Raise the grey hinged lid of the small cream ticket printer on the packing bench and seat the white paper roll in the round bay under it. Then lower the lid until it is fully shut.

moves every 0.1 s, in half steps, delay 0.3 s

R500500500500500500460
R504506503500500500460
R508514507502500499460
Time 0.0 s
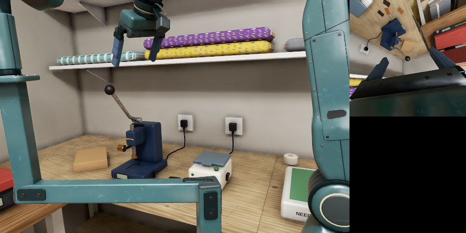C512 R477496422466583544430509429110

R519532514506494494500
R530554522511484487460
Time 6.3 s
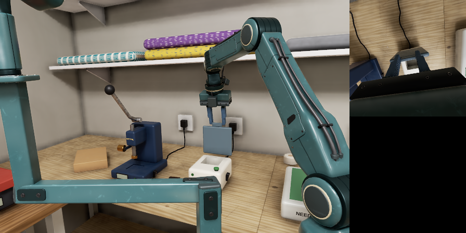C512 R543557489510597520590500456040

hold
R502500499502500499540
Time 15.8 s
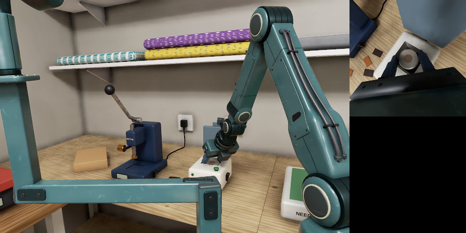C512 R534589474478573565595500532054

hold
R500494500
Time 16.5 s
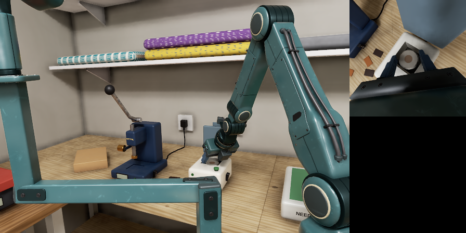C512 R534588474478573565595500532058

R509426513472542495500
R511420512468548495500
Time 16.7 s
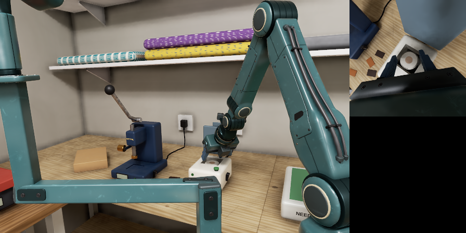C512 R534584474479573565595500531058

R512420514467550498500
R513422516466550501500
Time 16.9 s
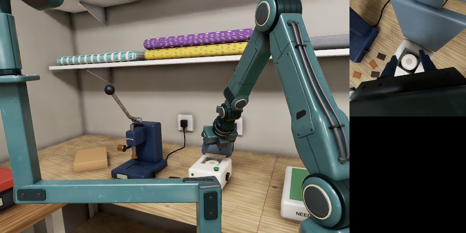C512 R535578475486578561598500522058

R514432522465548503500
R518444529469546506500
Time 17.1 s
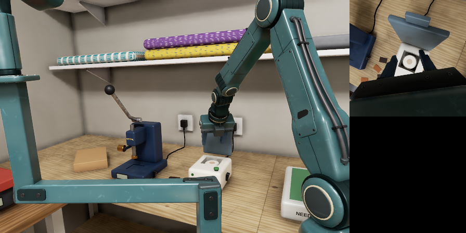C512 R536570476496584554600501506058

R521466538472540507500
R521488546479532507500
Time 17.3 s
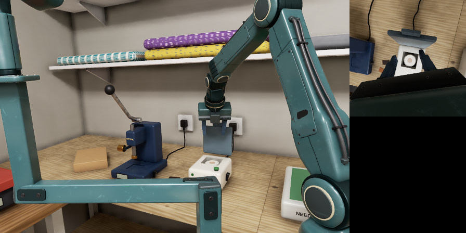C512 R537561478505590544599501488058

R520504544485524506500
R513510532492512502500
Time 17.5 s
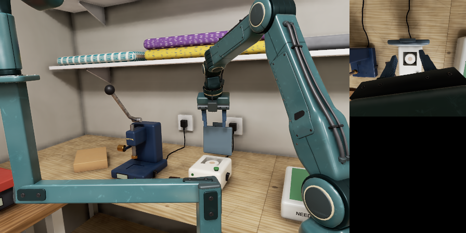C512 R539555481509594532596501472058

R509514520
R504518511500500500500
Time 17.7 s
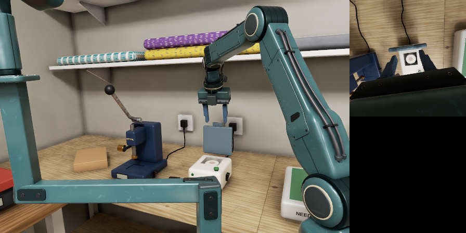C512 R541553485510597523592500461058

R503516505
hold
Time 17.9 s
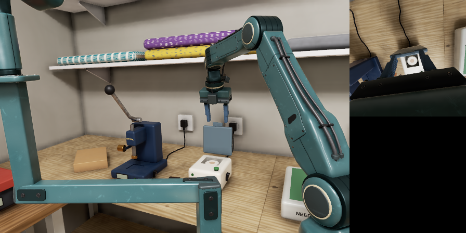C512 R543554489510598519590500456058

hold
hold
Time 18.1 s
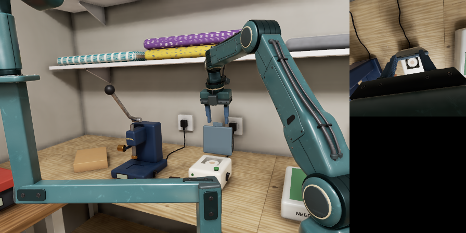C512 R544556490510598519590500456058

R499500498500500500476
hold
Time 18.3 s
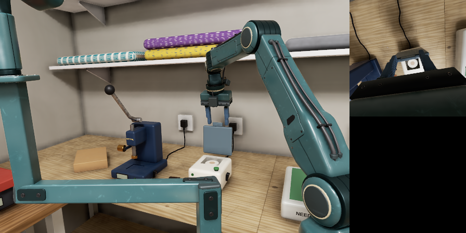C512 R544557490510598519590500456058

hold
hold
hold
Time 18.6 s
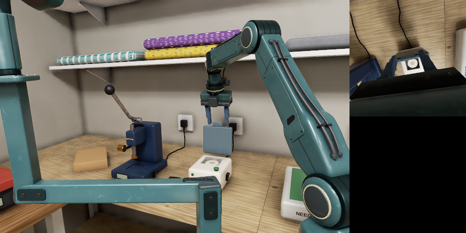C512 R544557490510598519590500456058

hold
R500498500500500500493
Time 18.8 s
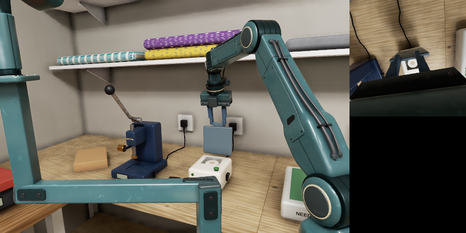C512 R544557490510598519590500456040

R497498495505500497504
R492498486511500496500
R485498472522500490500
R479500462529500486500
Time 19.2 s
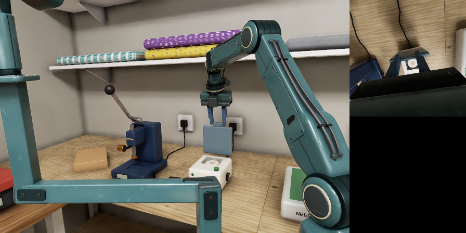C512 R544557490510598519590500456040

R475506450532500484500
R472512445534500483500
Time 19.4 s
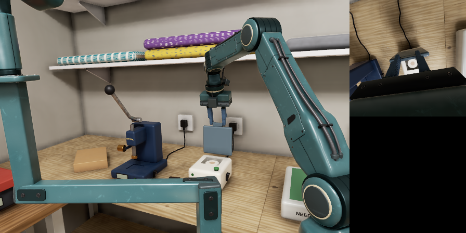C512 R543557489512597523590500456040

R471522439532500484500
R469534435527500487500
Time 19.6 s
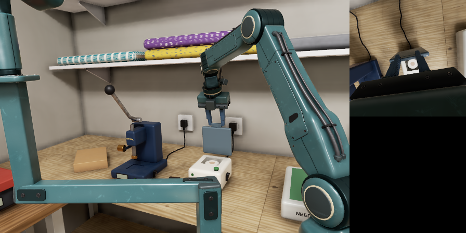C512 R541557485516593533590500456040

R469548435519500489500
R471560439510500494500
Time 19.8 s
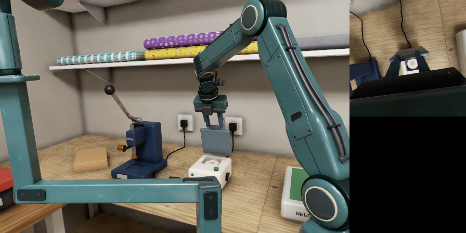C512 R539558480522587544590500456040

R474572446503500498500
R479578457500500500500
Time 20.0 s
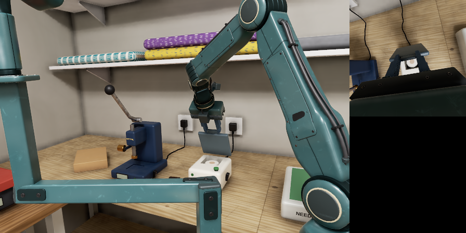C512 R535561474526580553590500456040

R485576469
R491570480498500501500
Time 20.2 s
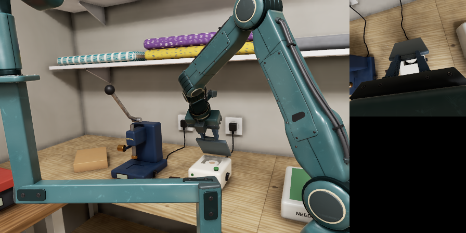C512 R532566467528577557590500456040

R494554490
R498542497
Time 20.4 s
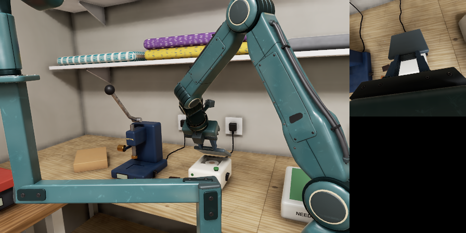C512 R530574463529576558590500456040

R500532500
R502530503
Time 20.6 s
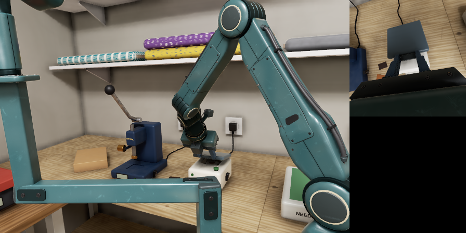C512 R529581461529576558590500456040

R502530503
R502524503
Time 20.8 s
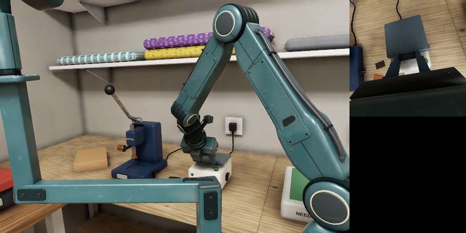C512 R529584460529575559590500456040

R500516500
R500510500
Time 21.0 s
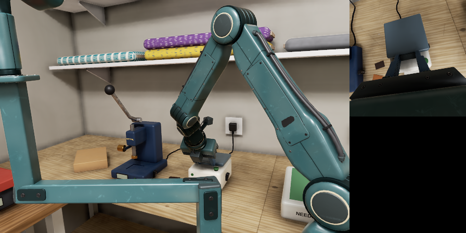C512 R529585460529575559590500456040

R499508498
hold
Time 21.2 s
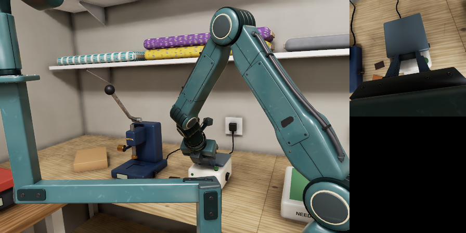C512 R529586460530575560589500455040

hold
R497504499497500502510
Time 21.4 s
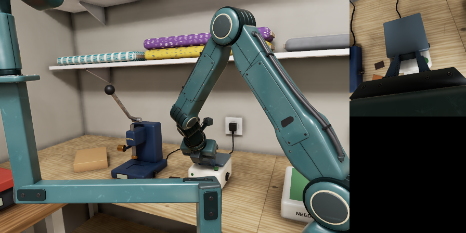C512 R529586460529575559589500455040

R498500501497500502504
hold
R497498499
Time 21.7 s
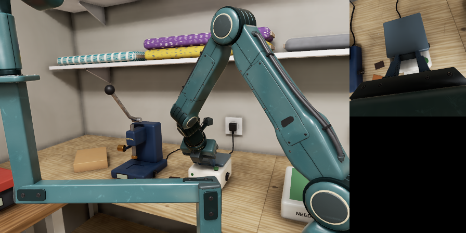C512 R529586460529575559589500455040

R494490494
R491476484
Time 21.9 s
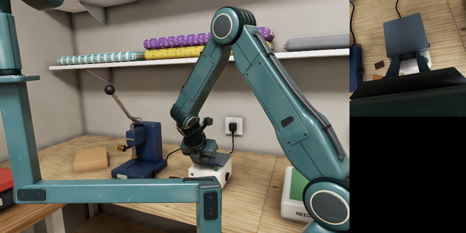C512 R528586460529576559589500455049

R486456471
R480436461
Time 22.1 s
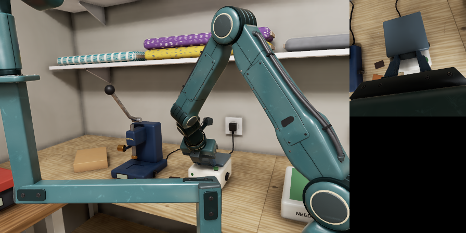C512 R528585460529576558589500455044

R478422455
R479420459
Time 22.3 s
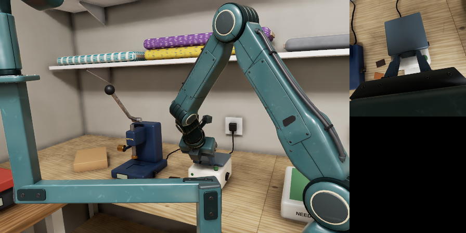C512 R527583458529576558589500455044

R485438469
R491462480
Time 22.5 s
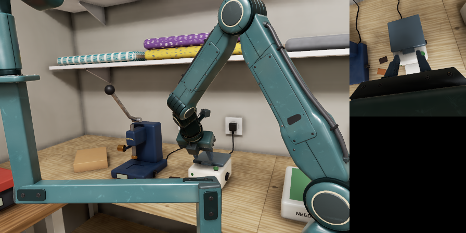C512 R525576454528576558590500455044

R497482490
R498494497
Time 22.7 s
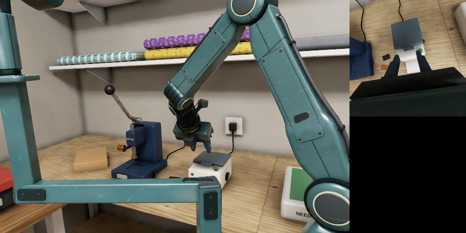C512 R523568450528576558590500455044

hold
hold
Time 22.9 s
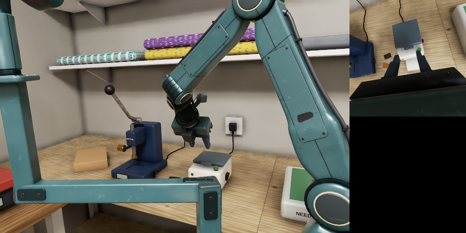C512 R522565448529576558590500455044

hold
hold
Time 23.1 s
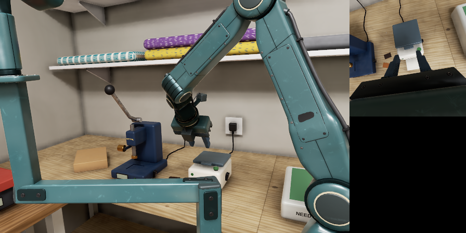C512 R522564448529576558589500455044

hold
hold
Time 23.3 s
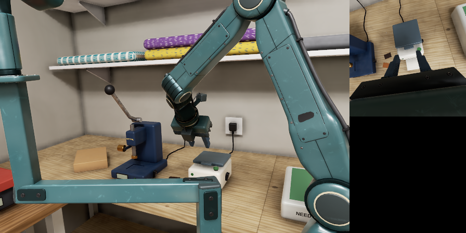C512 R522564448529576558589500455044

hold
hold
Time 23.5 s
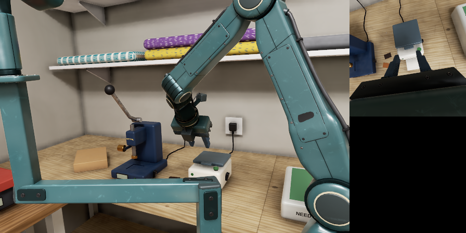C512 R522564448529576558589500455044

hold
hold
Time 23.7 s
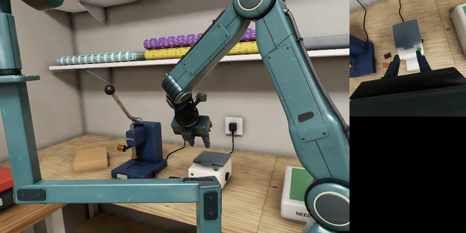C512 R522564448529576558589500455044

done
